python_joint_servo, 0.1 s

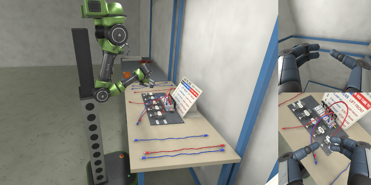R joints -3 -25 141 48 -103 52, 369 -88 322, 59 31 -75, 62 -76 18, 23, tips 0 -21 129, 12 20 131, -12 20 130. L joints 74 13 115 63 -100 -57, 429 582 541, 96 -17 21, 22 3 -97, 24, tips 0 21 129, 12 -20 130, -12 -20 130. Torso joints 840. Base. Camera -149 -1193 804, 33 85 -40, 93 -36 0
right.servo_j([-0.048, -0.435, 2.460, 0.834, -1.796, 0.904])
right.gripper.move(0.023)
right.move_thumb(0.000, -0.021, 0.129)
right.move_index(0.012, 0.020, 0.131)
right.move_middle(-0.012, 0.020, 0.130)
left.servo_j([1.284, 0.219, 2.008, 1.095, -1.741, -0.989])
left.gripper.move(0.024)
left.move_thumb(0.000, 0.021, 0.129)
left.move_index(0.012, -0.020, 0.130)
left.move_middle(-0.012, -0.020, 0.130)
torso.move(0.840)
base.move(0.000, 0.000, 0.000)

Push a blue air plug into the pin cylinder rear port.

right.servo_j([-0.046, -0.435, 2.459, 0.835, -1.798, 0.903])
right.gripper.move(0.024)
right.move_thumb(0.000, -0.022, 0.129)
left.servo_j([1.283, 0.219, 2.010, 1.094, -1.742, -0.988])
